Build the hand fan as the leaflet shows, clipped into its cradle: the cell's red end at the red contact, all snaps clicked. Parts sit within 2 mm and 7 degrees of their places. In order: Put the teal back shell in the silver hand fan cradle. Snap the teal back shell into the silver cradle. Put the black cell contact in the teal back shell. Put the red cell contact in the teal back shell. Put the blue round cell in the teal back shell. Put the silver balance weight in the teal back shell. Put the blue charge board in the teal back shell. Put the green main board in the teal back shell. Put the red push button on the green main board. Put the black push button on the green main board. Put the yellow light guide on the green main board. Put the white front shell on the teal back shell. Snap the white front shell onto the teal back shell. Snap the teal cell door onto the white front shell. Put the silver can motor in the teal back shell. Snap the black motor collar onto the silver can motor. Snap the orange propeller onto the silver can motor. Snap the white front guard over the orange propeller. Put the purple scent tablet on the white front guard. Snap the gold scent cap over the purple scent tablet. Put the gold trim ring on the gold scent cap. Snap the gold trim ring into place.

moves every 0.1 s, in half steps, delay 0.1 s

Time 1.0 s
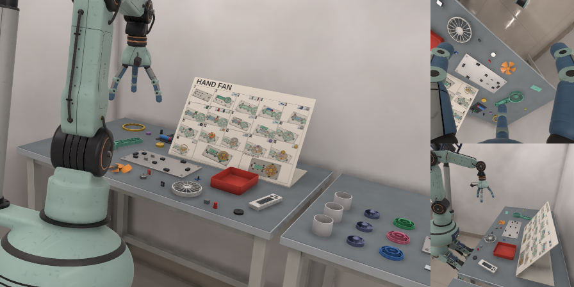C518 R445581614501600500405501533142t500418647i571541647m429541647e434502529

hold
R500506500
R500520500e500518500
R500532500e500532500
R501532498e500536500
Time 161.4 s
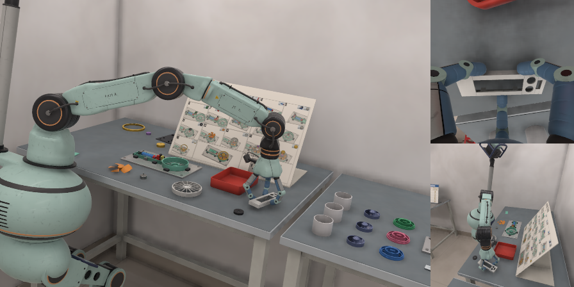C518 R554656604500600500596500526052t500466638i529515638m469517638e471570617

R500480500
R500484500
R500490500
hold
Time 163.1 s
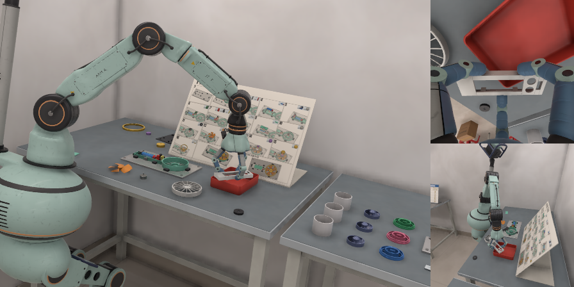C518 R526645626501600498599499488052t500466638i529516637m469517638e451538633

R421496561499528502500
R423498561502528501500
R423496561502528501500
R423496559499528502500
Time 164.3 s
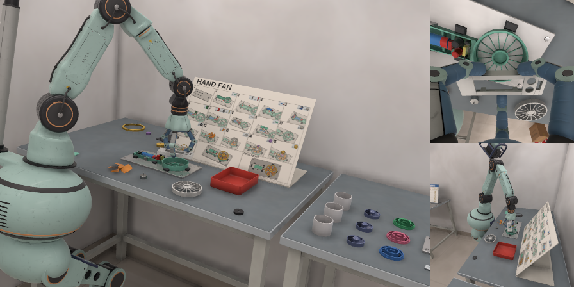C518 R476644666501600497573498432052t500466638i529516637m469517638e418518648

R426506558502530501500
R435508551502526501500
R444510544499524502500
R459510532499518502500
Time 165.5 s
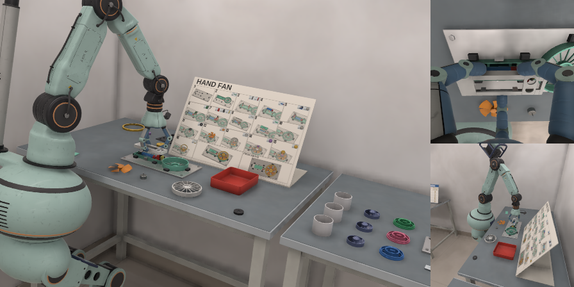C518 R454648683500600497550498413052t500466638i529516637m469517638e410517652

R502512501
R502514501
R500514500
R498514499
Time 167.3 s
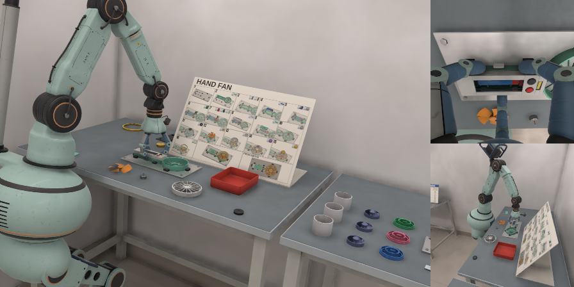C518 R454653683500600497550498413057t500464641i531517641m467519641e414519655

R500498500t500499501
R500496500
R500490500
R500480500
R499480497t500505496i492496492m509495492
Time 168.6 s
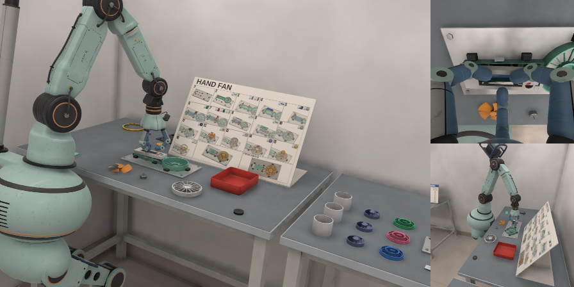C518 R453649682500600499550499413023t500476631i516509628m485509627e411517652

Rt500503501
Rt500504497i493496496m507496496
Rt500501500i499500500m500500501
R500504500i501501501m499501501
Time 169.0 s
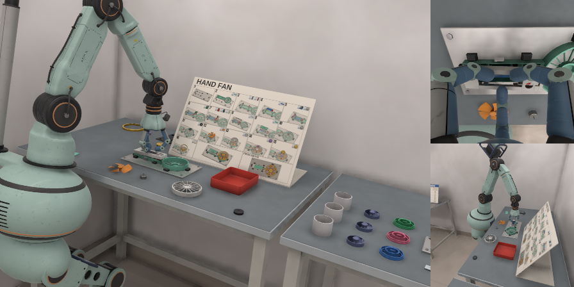C518 R453650682500600499550499413024t500479632i517510632m483509632e411517652

R500510500i503502502
R500510500
R500508500
R498510499
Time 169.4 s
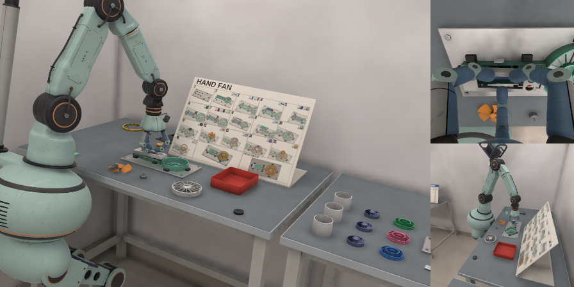C518 R453651682500600499550499413024t500480632i516510631m483510632e411518653

R498514499i502501502
R498518499
R498522499
R498524499
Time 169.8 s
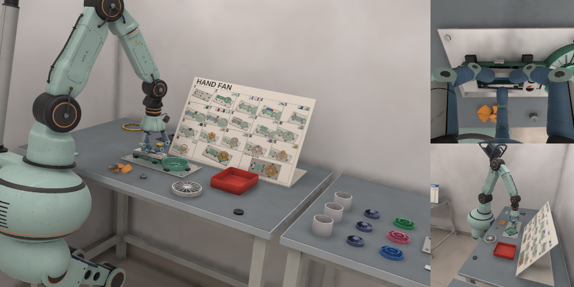C518 R453651682501600499550499413024t500480631i517510630m482510631e412518653

R500528500t500503499i497498500m504498499
R500530500t500507498i492495497m509494496
Rt500512495i486491493m515491492
R497526497t500512495i486490492m515492490
Rt500506499i492494497m508495495
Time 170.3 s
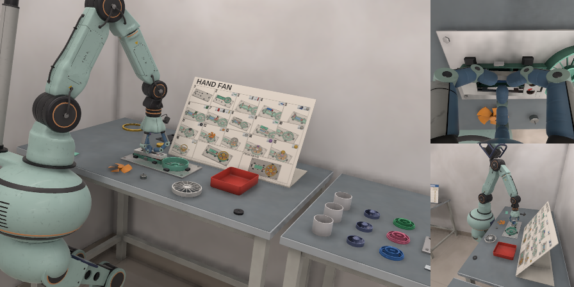C518 R453652683501600500550499413009t500486626i510507625m490506627e413518654

Rt500498505i499500503m501500502
Rt500495506i502502505m498502504
Rt500494506i504503505m496503504
Rt500493506i506504506m495504505
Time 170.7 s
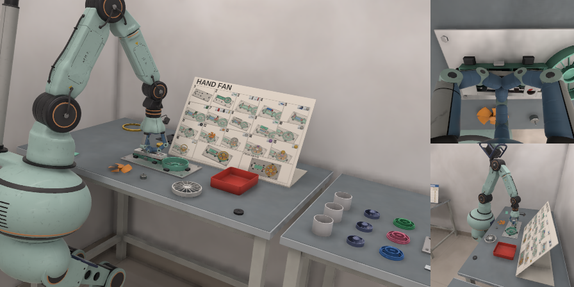C518 R453653682501600499550499413001t500491625i507503624m493503625e413519654

Rt500491507i508505507m493505506
R498512499i508506507m493505506
R498506499t500491507i509506508m492505506
R500498500m493505505
R500492500i507505506m494504504
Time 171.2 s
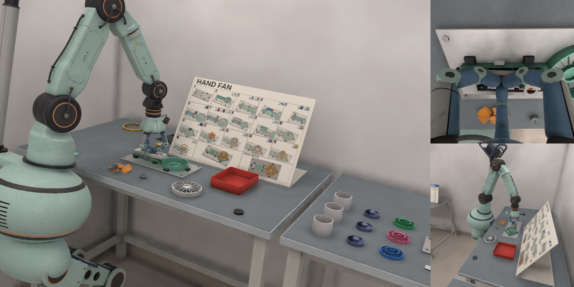C518 R453652682501600499550499413007t500487627i509505626m490505628e412518653

R500488500
R500482500
R500474500t500498501i503502501m498501501
R500472500i502501501m498501501
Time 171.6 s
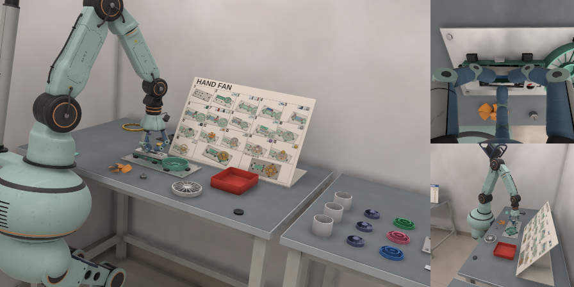C518 R453649682500600499550499413021t500481632i516509632m484509632e411517652

R501482498
hold
R500500500
hold
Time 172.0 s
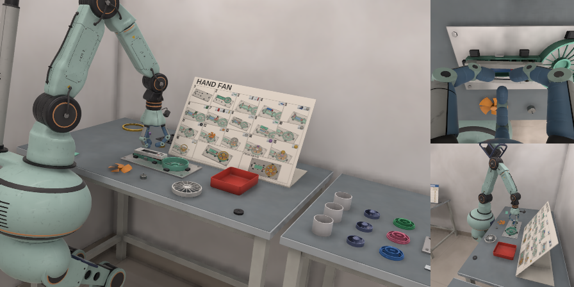C518 R453645682500600499550499413024t500480632i517510632m482510632e408516650

Rt500494500i505503500m495503500
Rt500487503i516509507m485509507
R500502500501500498500t500484507i516509508m484509508
Rt500488507i512507507m488507507
R500502500499500497500
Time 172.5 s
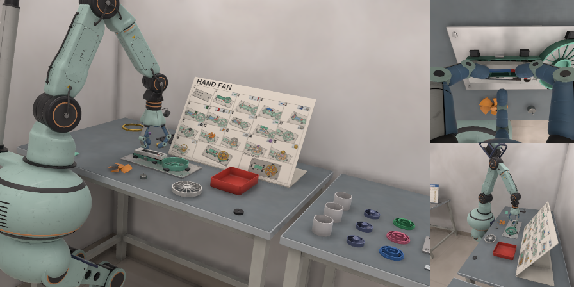C518 R453646682501600499550499413049t500469635i529517638m472516638e408516650

R502502501
R502502501499500497500
R502502501499500497500
R500502500499500497500
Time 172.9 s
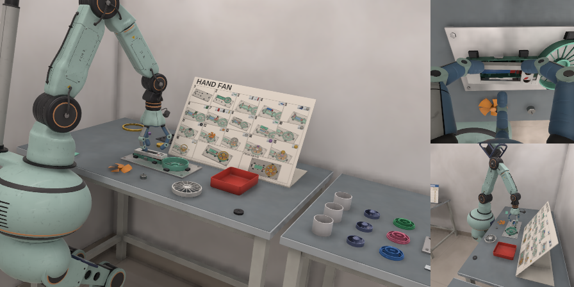C518 R454646682502600499550498413060t500463640i533519641m467519641e408516650

R500502500499500497500t500499500
R500502500499500497500t500499501
Rt500499501
R500502500
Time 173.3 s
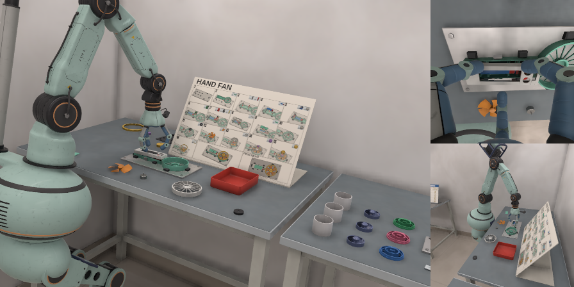C518 R454646682504600498550496413061t500462640i533519641m467519641e408516650

hold
hold
hold
R503508499501502498500
R503516499
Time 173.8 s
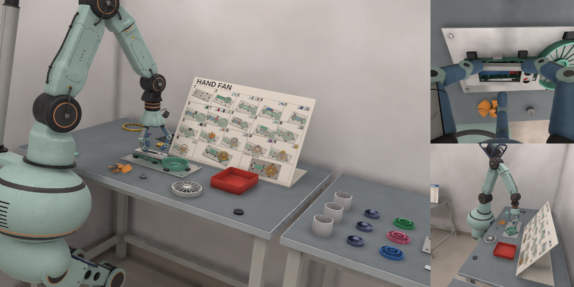C518 R454647682505600498550496413061t500461641i533519641m467519641e408516650

R501518498
R500516500502500501500
R500514500
R500510500
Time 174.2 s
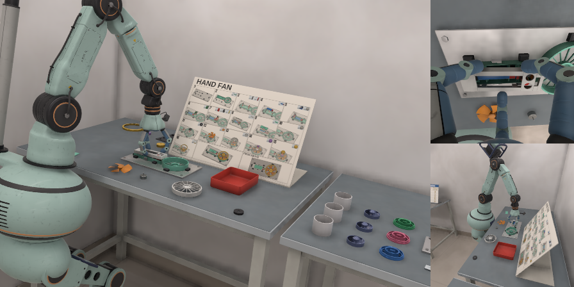C518 R454650682505600499549496413061t500461641i533519641m467519641e410517652

R500508500
R500506500
hold
hold
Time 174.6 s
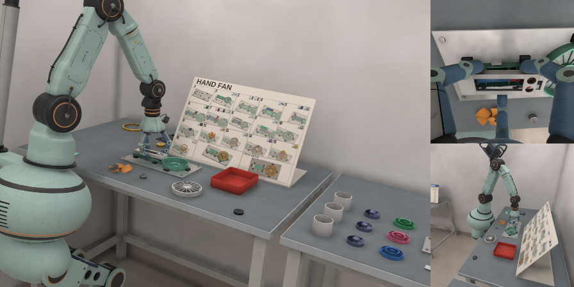C518 R454652682505600499549497413061t500461641i533519641m467519641e411518653

Rt500502498i495497493m505497493
Rt500510493i490494492m510494492
Rt500509496i498499500m502499500
Rt500502500i498500503m502499503
Rm503499502
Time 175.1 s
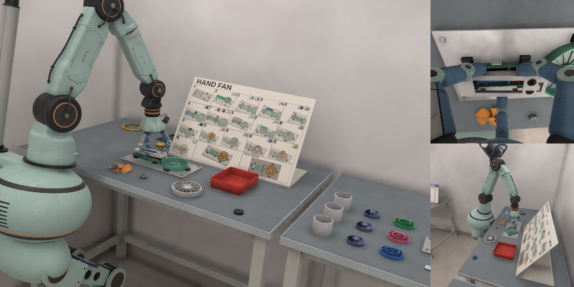C518 R454652682505600499549497413051t500467637i529515635m469517636e411518653

Rt500498500i496499498m507496497
Rt500500499i497499498m506497497
hold
Rm504498498
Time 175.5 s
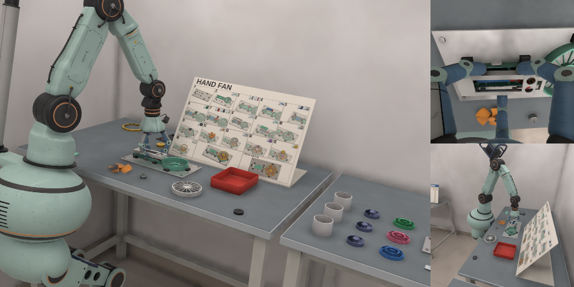C518 R454652682505600499549497413052t500466638i529515638m469517638e411518653

Ri497501499
hold
R500498500
R500494500
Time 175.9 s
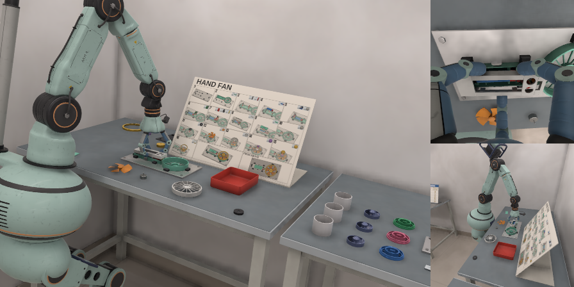C518 R454652682505600499549497413052t500466638i529515637m469517638e411518653

R500490500
R500488500
R500486500m505498498
R500486500
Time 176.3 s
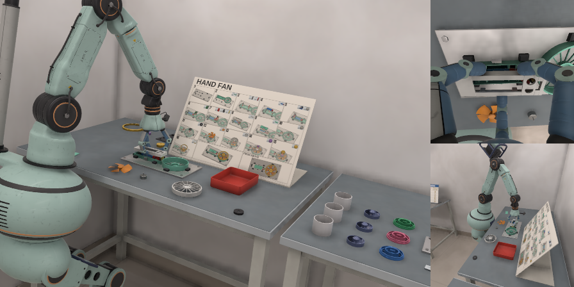C518 R454650682505600499549497413052t500466638i529516637m469517638e410517652

R500488500
R500490500
Rm505498499
hold
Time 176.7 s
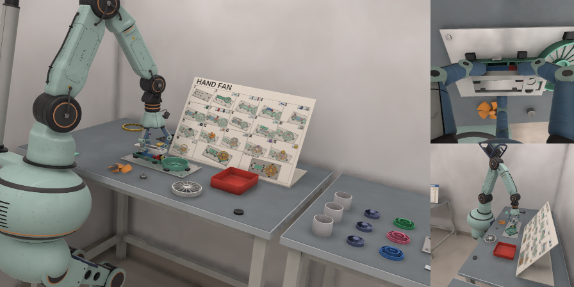C518 R454647682505600499549497413052t500466638i529516637m469517637e408516650

R500500500
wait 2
R499502502499500502500
R501502504501500504500
R502504505500498506500
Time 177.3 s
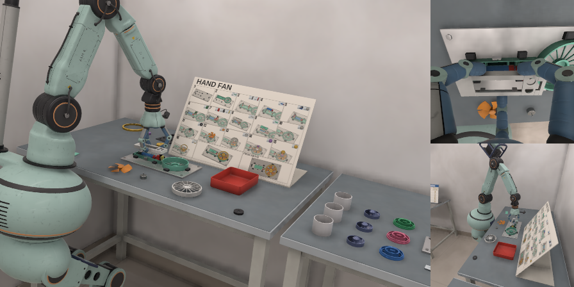C518 R454647682504600499549497413052t500466638i529516637m469517638e409516651

R502506505m505497498
hold
hold
Rm505498499
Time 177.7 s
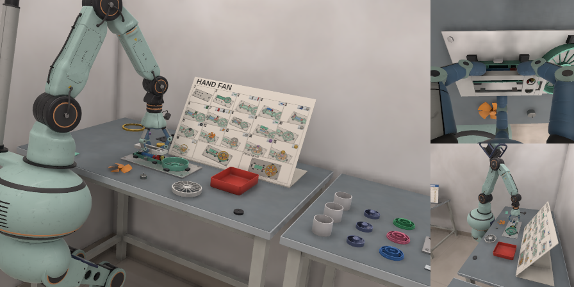C518 R454648683502600498550498413052t500466638i529516637m469517637e410517652

hold
hold
R500504500502500501500
R501510498
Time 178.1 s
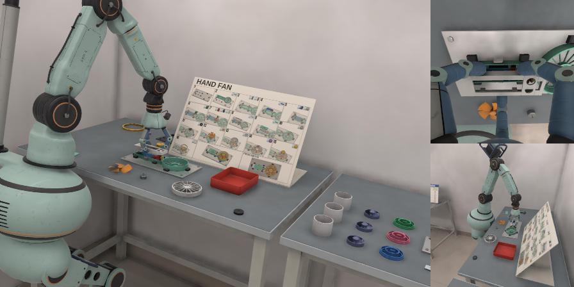C518 R454648683502600499550498413052t500466638i529516637m469517638e410517652

R501514498
R500516500
R500516500
R500512500
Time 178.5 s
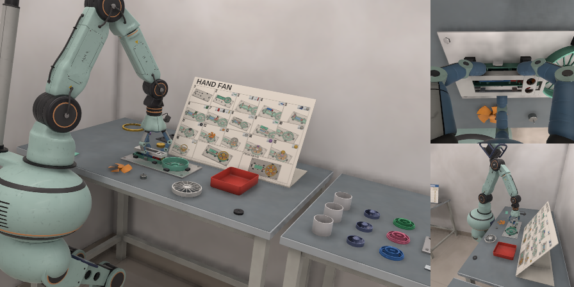C518 R454651683501600499550499413052t500466638i529516637m469517638e412518653

R500510500
R500506500
R500504500
hold
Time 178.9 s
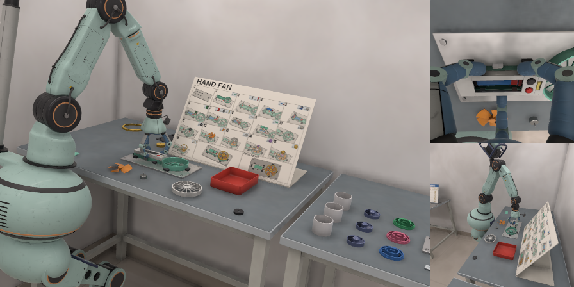C518 R454653683501600499550499413052t500466638i529516637m469517638e413519654

hold
Rm504498499
Ri499500500m501499500
Rt500499501i501501501m499501501
Rt500496504i503502504m497502504
Ri503502505m497502505
hold
Ri501501501m500500501
Ri501502500
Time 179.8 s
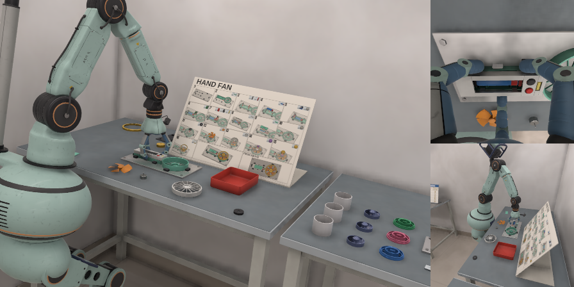C518 R454653683501600499550499413060t500462642i532517642m465520643e413519654

Ri502502500m500500499
R500498500t500498500
R500496500
R499490502
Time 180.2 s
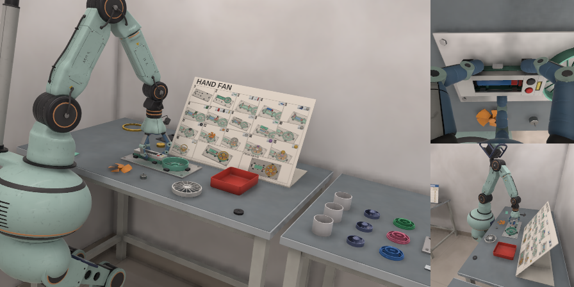C518 R454653683501600499550499413062t500461642i534519642m466519642e413519654

R500486500
R500482500i501501500
R500480500
R497486497499500502500
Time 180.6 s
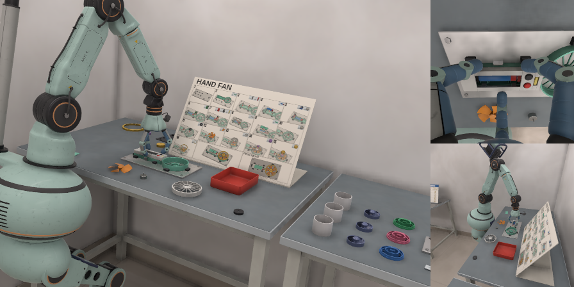C518 R454650683501600499550499413063t500460642i534520642m465519642e411518653

R493494495501500503500
hold
hold
R500500500
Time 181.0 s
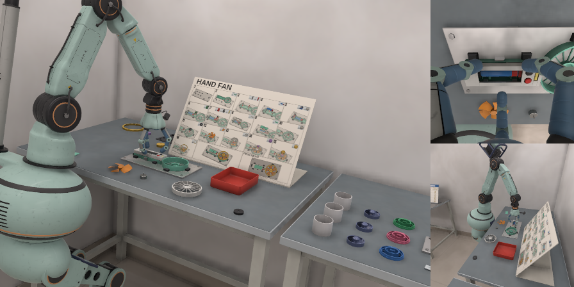C518 R453649682500600500550500413064t500460642i535520642m465519642e410517651

hold
Rt500502498i495497493m505497493
Rt500510494i489494491m511494491
Rt500512491
Ri491495496m509495496
Rt500505496i492496499m506497499
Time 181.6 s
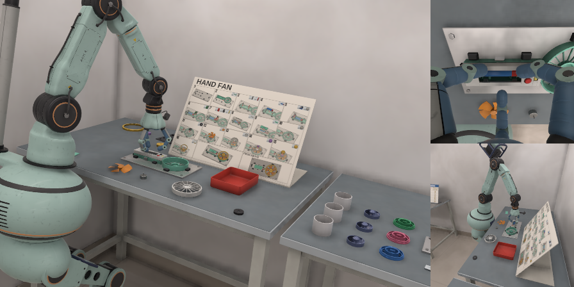C518 R453649682500600500550500413042t500470635i525515634m475514633e410517651

Ri495497500m505497500
Rt500503500i496498500m504498500
Rt500505500
Rt500504499i498498498m502499498
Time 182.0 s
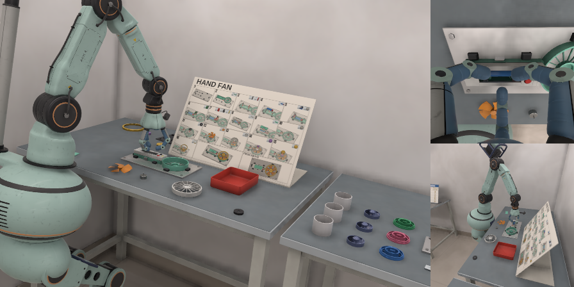C518 R453649682500600500550500413031t500474633i519511633m481511633e410517651

Rt500508496i491494494m509495494
Rt500502498i497498498m504498498
Rt500506497i491495495m509495495
Rt500499502i505503503m496503503
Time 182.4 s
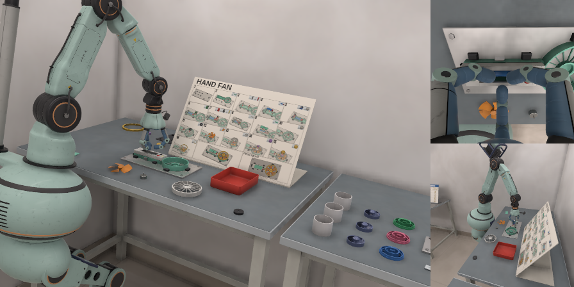C518 R453649682500600500550500413018t500480630i514508630m486508629e410517651

Ri505503503
hold
hold
R500506500
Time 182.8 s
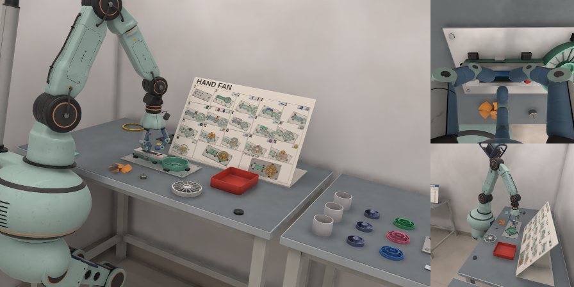C518 R453649682500600500550500413024t500480632i518510632m483510632e410517651

R500512500
R500514500
R500512500
R500508500
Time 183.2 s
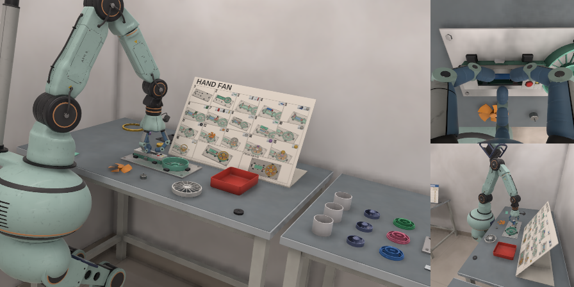C518 R453651682500600500550500413025t500479632i518510632m482511632e411517652

R500508500
R500510500
R500512500t500499501m499500501
hold
Ri500500502
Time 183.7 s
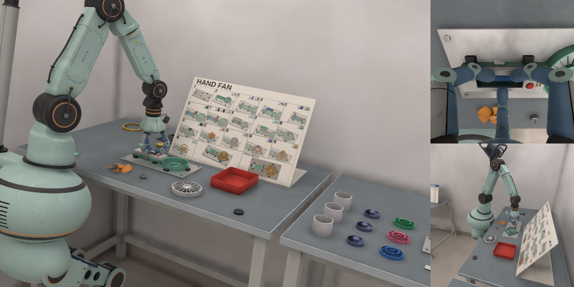C518 R453652683501600500550500413025t500479632i518510632m482511632e412518653

Rm499500502
Rt500499502
R498512499i501500502
R498516499t500499502m499500502
R500518500i501500503m499500503
R501520498m498500503
R501522498t500499503
Rt500499503i501501503
R500524500m498501504
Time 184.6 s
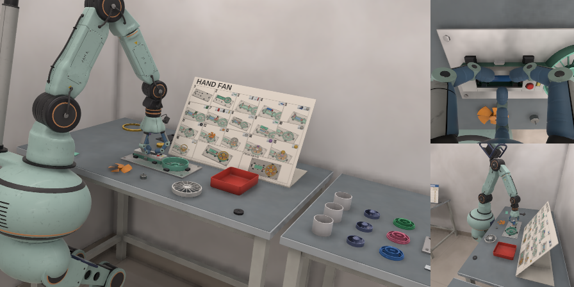C518 R453652683501600500550500413025t500479632i518510632m482510631e412518653

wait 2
Ri502501504
Rt500498504
Rm497501505
Ri502502504
hold
R501518498
R501510498
R498504499i503502504
R500498500
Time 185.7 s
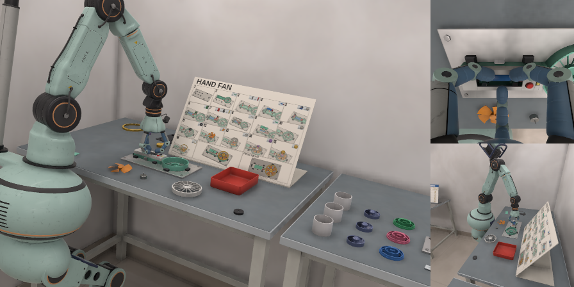C518 R453652683500600500550500413024t500479633i518510633m483510633e412518653

R501490498m496501503
R501482498m497501502
R500474500t500501498i500500498m500500498
R500472500t500501497i498499497m502500497
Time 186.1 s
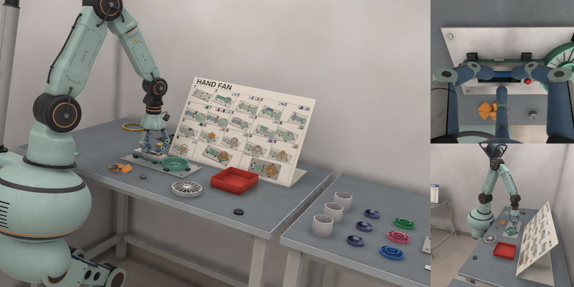C518 R453649682500600500550500413030t500477636i520512636m479511636e410517652

R500482500i498499497
R500494500m501500498
Rm501500499
hold
R500498500
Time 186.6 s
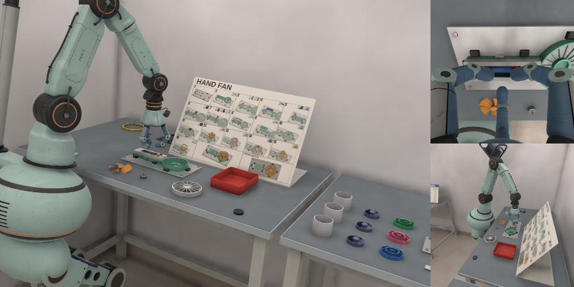C518 R453646682500600500550500413027t500479633i519511633m482511633e408516650

R500484500
R500472500
R498478499
hold
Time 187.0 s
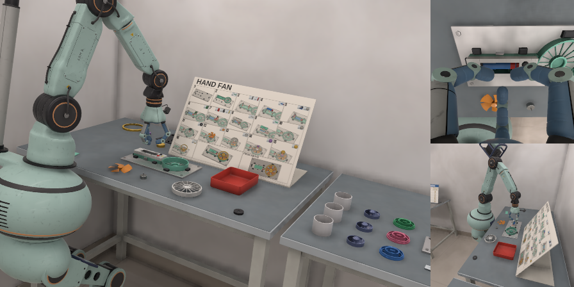C518 R453642682501600500550500413026t500479633i519511633m482511633e406514648

hold
hold
B496499500
B484495500
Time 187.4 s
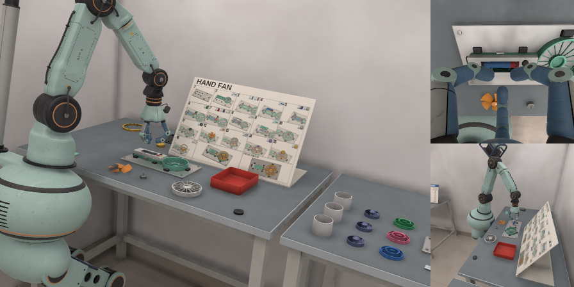C518 R453641682500600500550500413026t500479633i519511633m482511633e406514648

B469491500
B457488500
B455487500
B462489500
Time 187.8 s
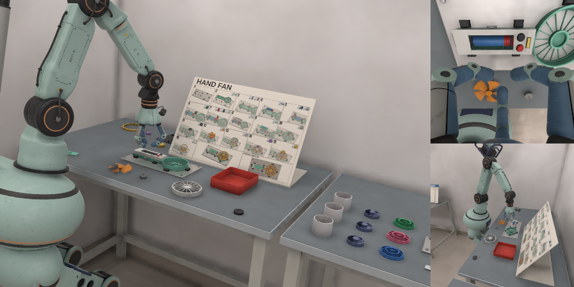C518 R449641668500600500550500413026t500479633i519511633m482511633e403514636

B478493500
hold
hold
hold
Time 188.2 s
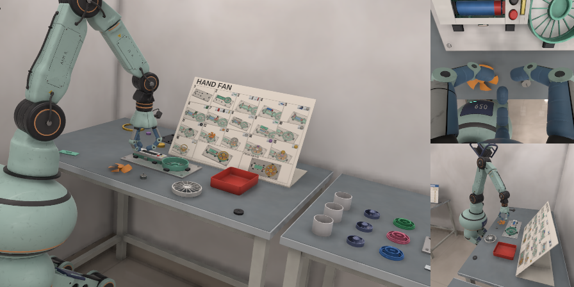C518 R448641659500600500550500413026t500479633i519511633m482511633e400514624

hold
hold
hold
hold
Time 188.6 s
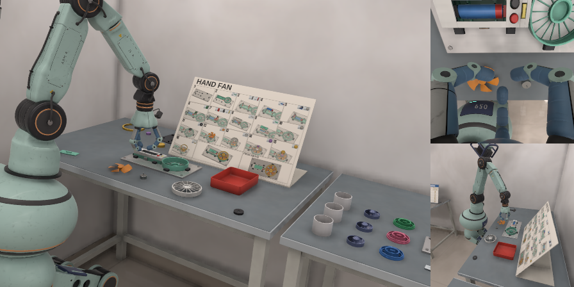C518 R448641660500600500550500413026t500479633i519511633m482511633e400514625

R490496503500494500500
R481492506500486500500t500504500i497498500m503498500
R471492509500478500500t500505497i492495495m508495495
R464496510500470500500t500503500i497498500m503498500
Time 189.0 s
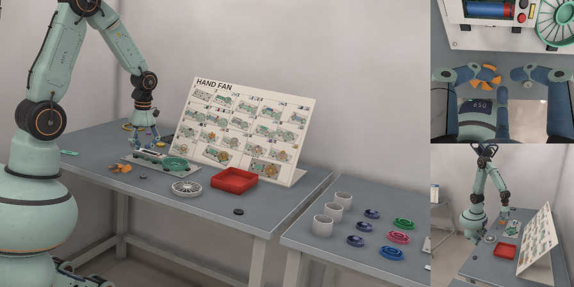C518 R445640661501600500556500417024t500480633i517510633m483510633e399514624

R457498514500466500500t500506496i490495494m509494494
R450500516500462500500t500500501i502501502m498501502
R448504515500462500500
R447504517499462502500
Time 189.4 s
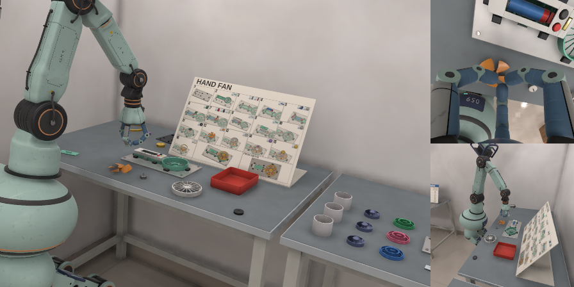C518 R435640664501600500576499435012t500485631i511507630m489506630e395512623

R445504518499460502500
R443506518501460503500
R443508516502462501500
R445508516500462500500
